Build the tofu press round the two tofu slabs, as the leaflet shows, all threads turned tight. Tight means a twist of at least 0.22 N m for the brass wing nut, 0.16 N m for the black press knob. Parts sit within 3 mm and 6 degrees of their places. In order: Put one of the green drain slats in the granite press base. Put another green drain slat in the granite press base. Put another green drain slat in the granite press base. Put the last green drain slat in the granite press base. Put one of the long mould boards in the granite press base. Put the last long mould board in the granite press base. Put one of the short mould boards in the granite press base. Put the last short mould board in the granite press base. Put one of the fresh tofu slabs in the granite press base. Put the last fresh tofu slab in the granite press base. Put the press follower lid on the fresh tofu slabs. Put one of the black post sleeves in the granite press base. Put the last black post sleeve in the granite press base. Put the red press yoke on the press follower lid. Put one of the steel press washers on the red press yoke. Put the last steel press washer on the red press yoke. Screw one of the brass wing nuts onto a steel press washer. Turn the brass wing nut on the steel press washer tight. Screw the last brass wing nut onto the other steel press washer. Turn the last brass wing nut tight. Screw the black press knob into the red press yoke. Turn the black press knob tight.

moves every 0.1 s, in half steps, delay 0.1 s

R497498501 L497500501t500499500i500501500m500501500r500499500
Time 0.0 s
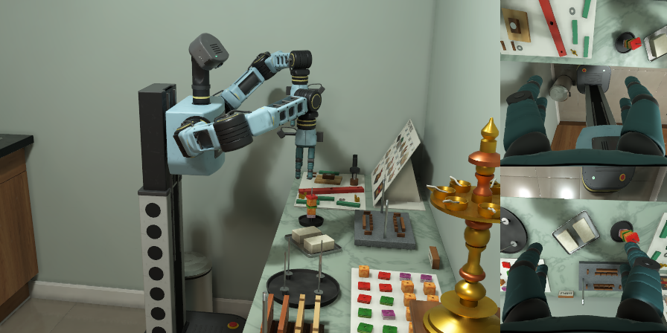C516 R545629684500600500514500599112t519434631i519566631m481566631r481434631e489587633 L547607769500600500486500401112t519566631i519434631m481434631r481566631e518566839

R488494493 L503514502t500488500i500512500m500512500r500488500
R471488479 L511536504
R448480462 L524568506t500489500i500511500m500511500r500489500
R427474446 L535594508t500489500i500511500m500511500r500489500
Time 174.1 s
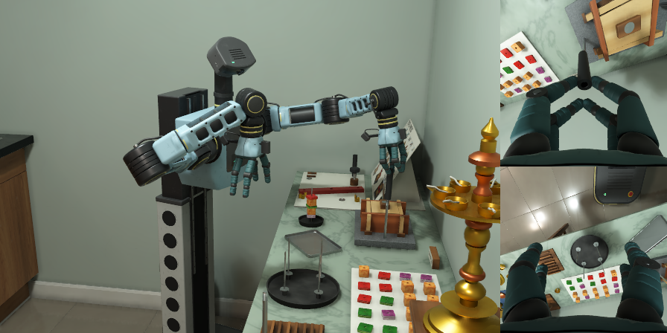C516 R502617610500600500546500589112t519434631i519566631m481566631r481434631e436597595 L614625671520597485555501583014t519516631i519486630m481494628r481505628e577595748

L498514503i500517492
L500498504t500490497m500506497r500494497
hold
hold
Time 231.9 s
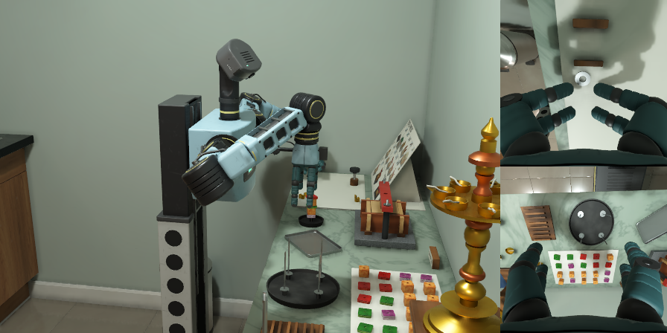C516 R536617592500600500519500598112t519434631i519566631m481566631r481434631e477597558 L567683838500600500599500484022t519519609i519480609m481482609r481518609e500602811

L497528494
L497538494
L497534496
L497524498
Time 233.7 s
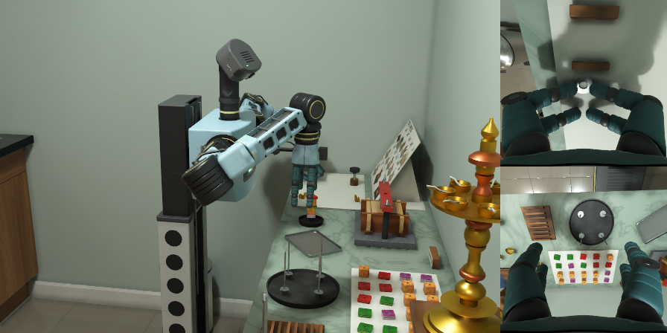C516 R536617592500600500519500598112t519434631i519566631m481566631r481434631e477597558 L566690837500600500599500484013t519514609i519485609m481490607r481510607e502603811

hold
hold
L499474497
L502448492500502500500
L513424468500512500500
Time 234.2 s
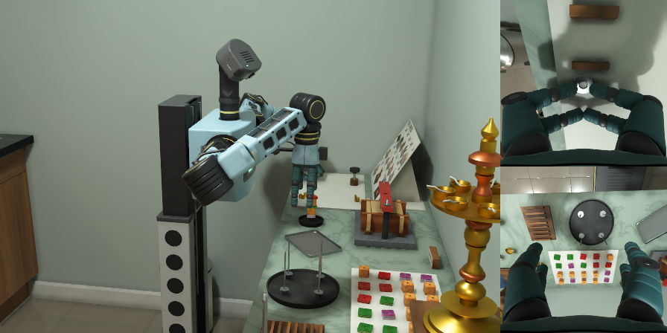C516 R536617592500600500519500598112t519434631i519566631m481566631r481434631e477597558 L566689837500600500599500484013t519514609i519485609m481493605r481507606e502603811

L523416438500526500500
L537426406500540500500e496496500
L547440384500548500500e509504500
L552452373498552499500e522510501
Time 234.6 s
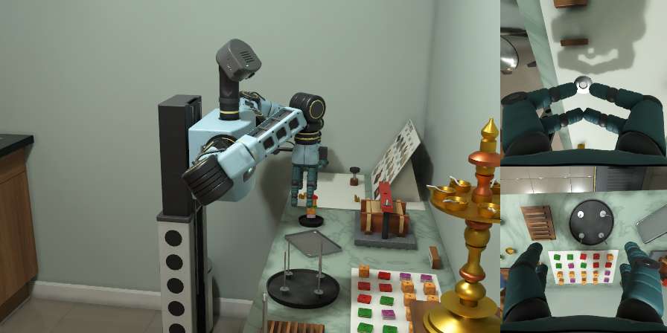C516 R536617592500600500519500598112t519434631i519566631m481566631r481434631e477597558 L570676829500600501596500472013t519514609i519485609m481493605r481507606e499601811

L553456372497554501500
L552458371497556501500
L552458371499556502500
L553458369500556500500
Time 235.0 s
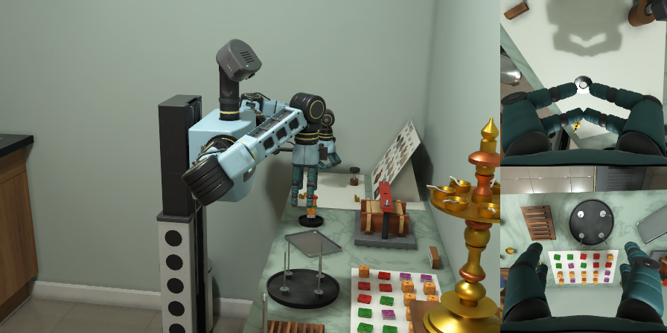C516 R536617592500600500519500598112t519434631i519566631m481566631r481434631e477597558 L580668808500600500583500444013t519514609i519485609m481493605r481507606e504602811

L552456371498554499500
L552456371498554499500
L552456371498554499500
L552458371498554499500
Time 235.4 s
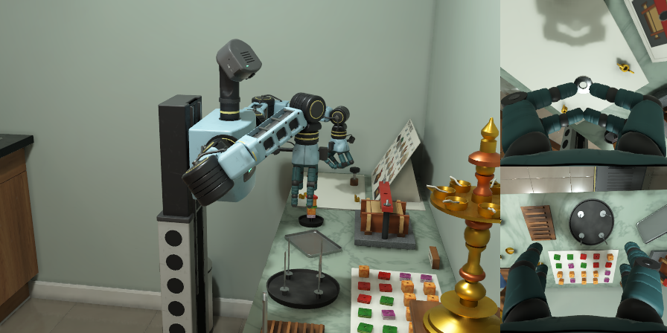C516 R536617592500600500519500598112t519434631i519566631m481566631r481434631e477597558 L589661785500600501560500420013t519514609i519485609m481493606r481507606e516605809

L552458371498554499500
L551458373498554499500e606508449
L551458373500554500500
L551458373500554500500
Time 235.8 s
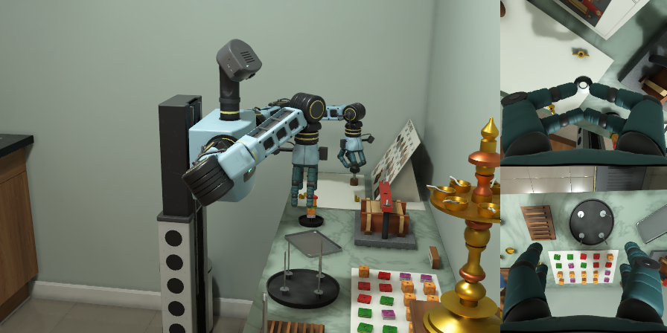C516 R536617592500600500519500598112t519434631i519566631m481566631r481434631e477597558 L599654763500600500531500405013t519514609i519485609m481493606r481507606e534608803

L551458373498554499500
L551464375498552499500
L547476384498548499500
L533506416499534497500
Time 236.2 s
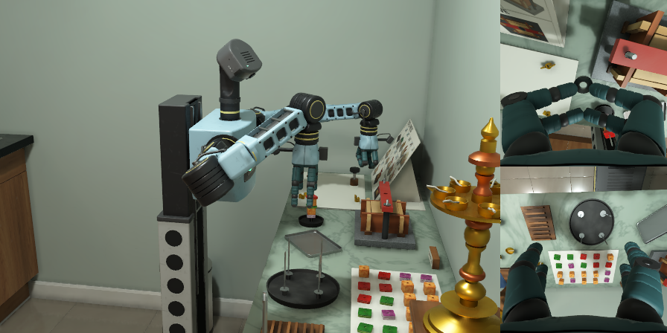C516 R536617592500600500519500598112t519434631i519566631m481566631r481434631e477597558 L608647741500600500499500400013t519514609i519485609m481493606r481507606e551608790

L517530450499520497500
L505534482
L499520497498504499500
hold
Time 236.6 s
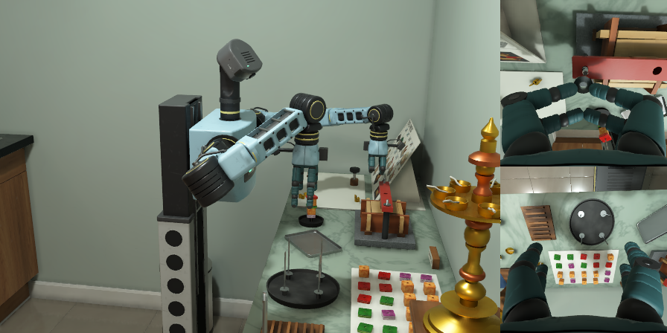C516 R536617591500600500519500598112t519434631i519566631m481566631r481434631e477597558 L613650730500600500483500401013t519514609i519485609m481493606r481507606e558609782

hold
hold
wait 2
L498498503
hold
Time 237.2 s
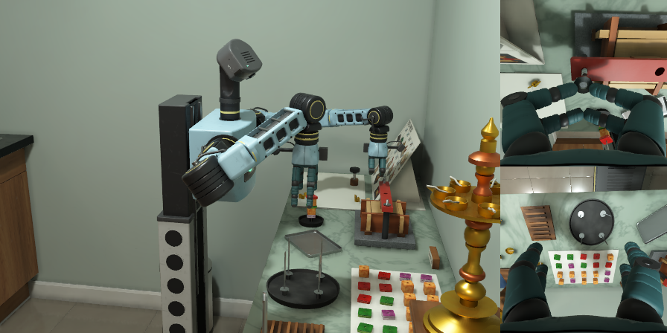C516 R536617592500600500519500598112t519434631i519566631m481566631r481434631e477597558 L613651730500600500483500402013t519514609i519485609m481493606r481507606e558609782

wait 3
L497500501
hold
hold
L500498500
L505498498
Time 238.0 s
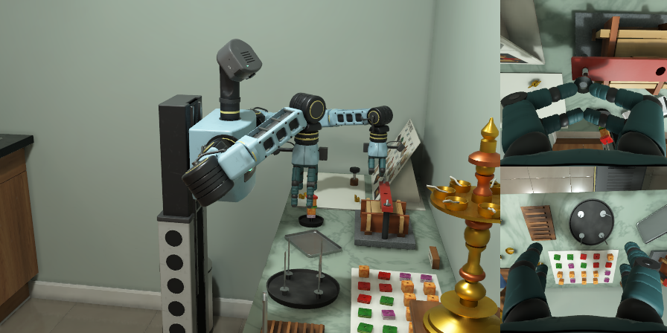C516 R536617592500600500519500598112t519434631i519566631m481566631r481434631e477597558 L613651730500600500483500402013t519514609i519485609m481493606r481507606e558609782

L509498496
L510500494
L509502496
L505504498
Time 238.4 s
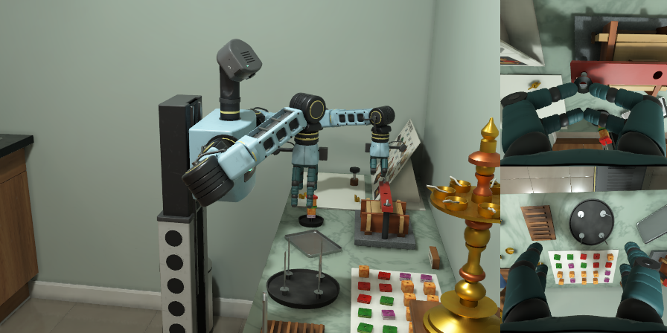C516 R536617592500600500519500598112t519434631i519566631m481566631r481434631e477597558 L615651729500600500483500401013t519514609i519485609m481493606r481507606e559609781

L500508500t500496498i500508495
L499510502
L497512501
L499512502
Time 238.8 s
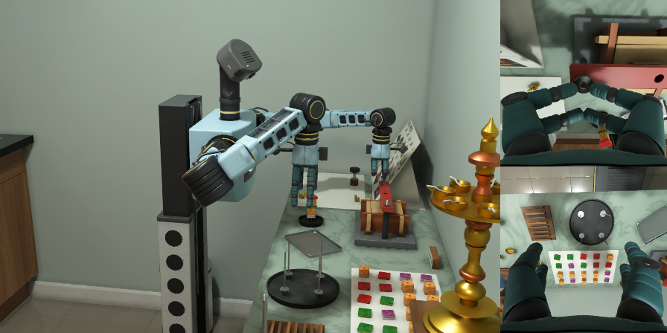C516 R536617592500600500519500598112t519434631i519566631m481566631r481434631e477597558 L615652729500600500483500402013t519514609i519485609m481493606r481507606e559610780

L497512501
L497510501
L497510501
L497510501
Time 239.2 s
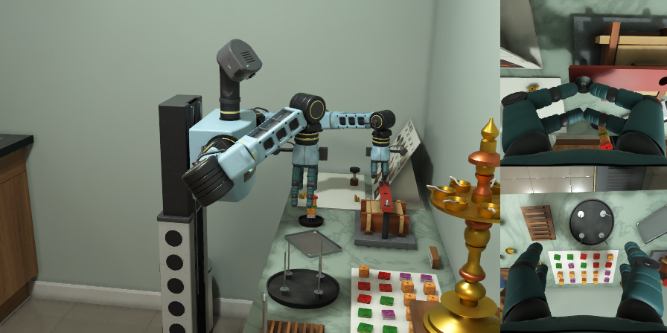C516 R536617592500600500519500598112t519434631i519566631m481566631r481434631e477597558 L615654729500600500483500402013t519514609i519485609m481493606r481507606e559610780

L497512501
L497512501
L499510502
hold
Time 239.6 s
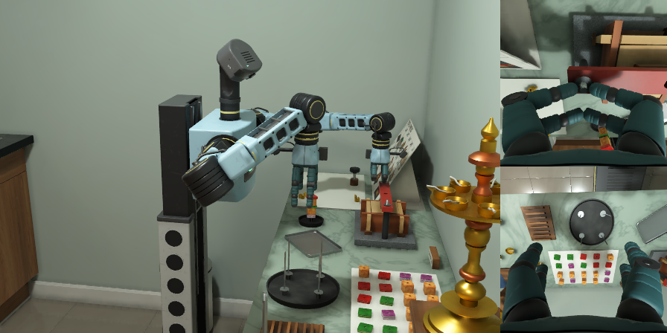C516 R536617592500600500519500598112t519434631i519566631m481566631r481434631e477597558 L615656729500600500483500402013t519514609i519485609m481493606r481507606e559611780

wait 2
Lt500497499i500504498
Lt500499500i500501500
Lt500502500i500498500m500498500r500502500
Lt500505500i500496500m500496500r500504500
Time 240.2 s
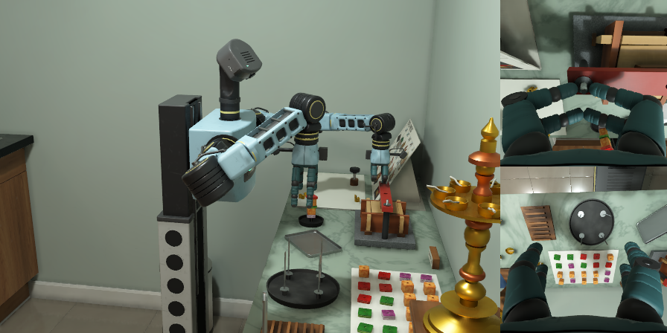C516 R536617592500600500519500598112t519434631i519566631m481566631r481434631e477597558 L615657729500600500483500402013t519514609i519485609m481493606r481507606e559611780

Lt500506500i500494500m500495500r500505500
Lt500503500i500496500m500493501r500507501
Li500499500m500493502r500507502
Lm500494503r500506503
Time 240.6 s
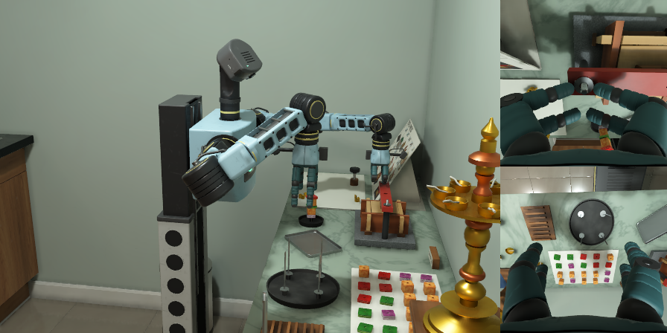C516 R536617592500600500519500598112t519434631i519566631m481566631r481434631e477597558 L615657729500600500483500402022t519519609i519481609m481488606r481512606e559611780

L497490501
L497472501m500497502r500503502
L498448499
L498430499
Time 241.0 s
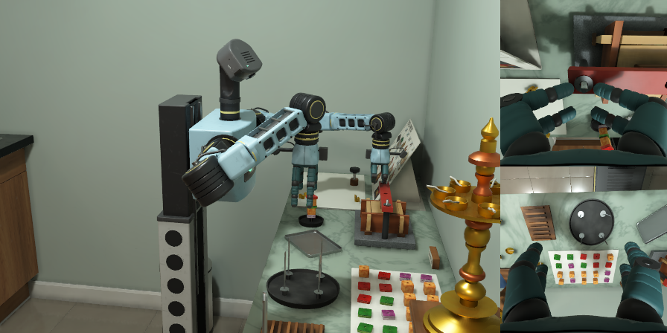C516 R536617592500600500519500598112t519434631i519566631m481566631r481434631e477597558 L615656729500600500483500402022t519519609i519481609m481482609r481518609e559611780

L497432501
L497454501
hold
hold
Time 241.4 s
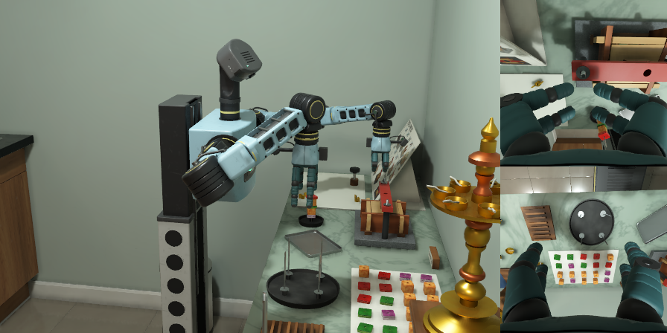C516 R536617592500600500519500598112t519434631i519566631m481566631r481434631e477597558 L615645729500600500483500402022t519519609i519481609m481481609r481519609e560607780

hold
L499500502
Lt500504506i500496506m500495506r500505506
Lt500517517i500482517m500482517r500518517
Lt500533521i500465522m500465522r500535522
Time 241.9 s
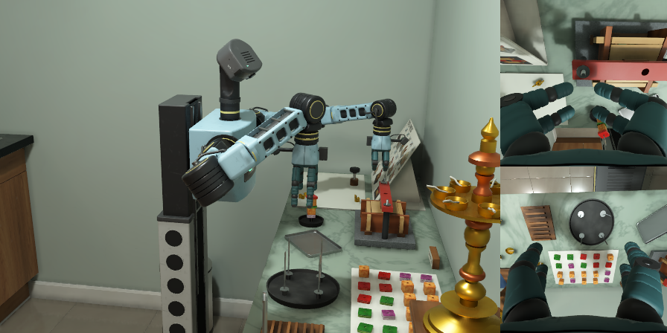C516 R536617592500600500519500598112t519434631i519566631m481566631r481434631e477597558 L615644729500600500483500402027t519522613i519479612m481478612r481522612e560607779

Lt500537515i500459516m500460516r500540516
Lt500529505i500472507m500472507r500528507
Li500483500m500483500r500517500
Lt500506499
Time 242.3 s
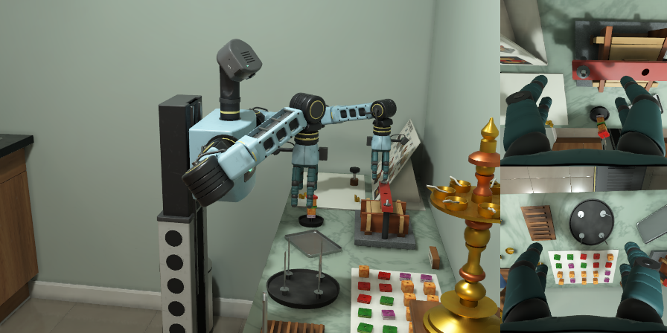C516 R536617592500600500519500598112t519434631i519566631m481566631r481434631e477597558 L615644729500600500483500402107t519563632i519439632m481439632r481561632e560607779

hold
L498498503500498500500t500496500i500504500m500504500r500496500
L496494511500486500500t500488500i500512500m500512500r500488500
L494486524500470500500t500488500
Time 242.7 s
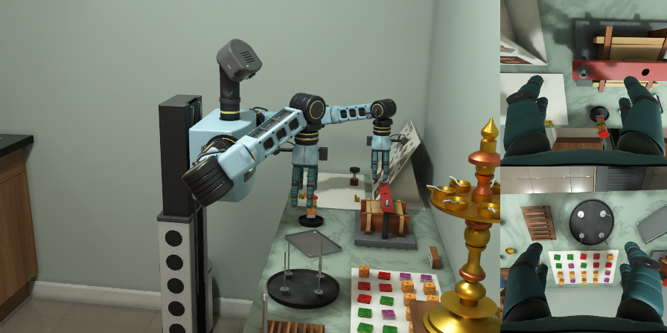C516 R536617592500600500519500598112t519434631i519566631m481566631r481434631e477597558 L615644729500600500483500401110t519563631i519437632m481437632r481563632e560607779

L490478538500450500500t500489499i500510499m500510499r500490499
L488474550500434500500t500489499i500510499m500510499r500490499
L486478558500424500500t500488500i500511500m500511500r500489500
L485486563500420500500t500487500i500512500m500512500r500488500e473490533
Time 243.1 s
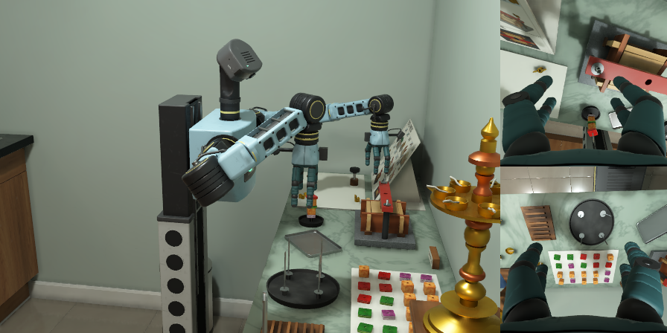C516 R536617592500600500519500598112t519434631i519566631m481566631r481434631e477597558 L614641736500600500514500401080t519547631i519450631m481450631r481550631e557606783

L485492563500418500500t500487500i500512500m500512500r500488500
L485498563502416501500t500488500i500512500m500512500r500488500
L484518562502416501500t500488500i500512500m500512500r500488500
L484542562500416500500t500488500i500512500m500512500r500488500
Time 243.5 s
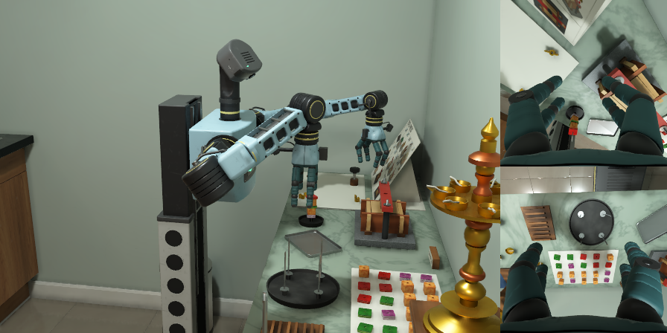C516 R536617592500600500519500598112t519434631i519566631m481566631r481434631e477597558 L612640746500600500559500419051t519531631i519464631m481464631r481536631e552605789

L484566565500416500500t500488500i500512500m500512500r500488500
L484580565500418500500t500490500i500512500m500512500r500488500
L484586565500418500500t500495500i500512500m500512500r500488500
L484588562500418500500t500497500i500505500m500505500r500494500
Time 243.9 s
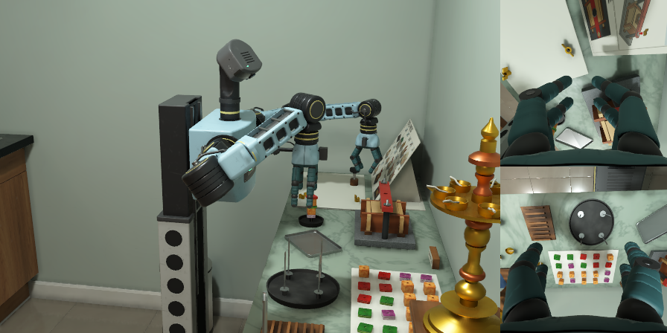C516 R536617592500600500519500598112t519434631i519566631m481566631r481434631e477597558 L609651757500600500590500457023t519518631i519478631m481478631r481522631e545608796

L485586560500418500500t500499500r500499500
L486584558500422500500t500495499i500506498m500506498r500495498
L488570550500434500500t500499500i500503500m500503500r500498500
L489556540500448500500t500498499i500505498m500505498r500494498
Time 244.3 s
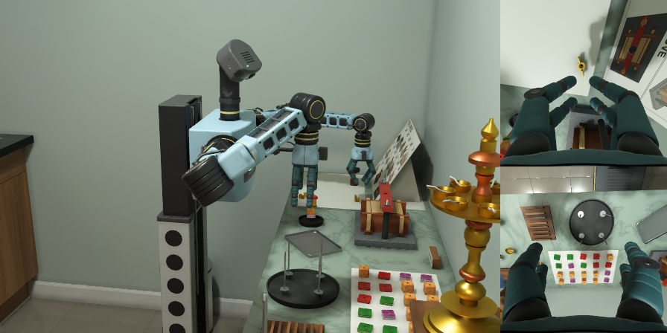C516 R536617592500600500519500598112t519434631i519566631m481566631r481434631e477597558 L607666768500600500600500504014t519514631i519484631m481484631r481517631e538611800

L492532523500468500500t500502501i500500501m500499501r500500501
L496514511
Lr500502501
Lt500501500i500499500
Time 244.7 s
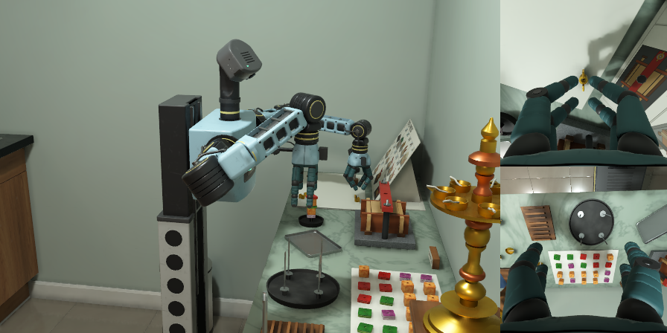C516 R536617592500600500519500598112t519434631i519566631m481566631r481434631e477597558 L606672772500600500597500523014t519515631i519485631m481484631r481515631e536612802

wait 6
L498500499
hold
hold
L497514498
L497528496
L497542496
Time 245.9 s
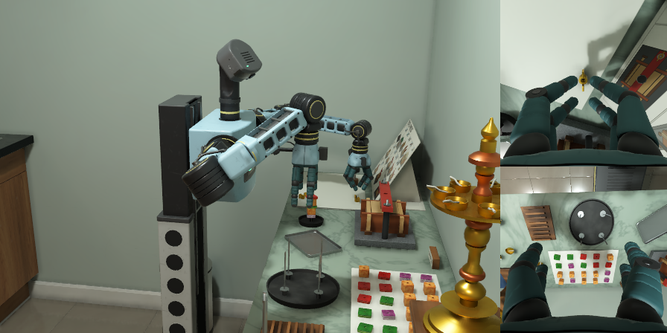C516 R536617592500600500519500598112t519434631i519566631m481566631r481434631e477597558 L606673771500600500597500523016t519516631i519484631m481484631r481516631e536612802

L498544499500498500500
L497544501
L498538499
L498524499
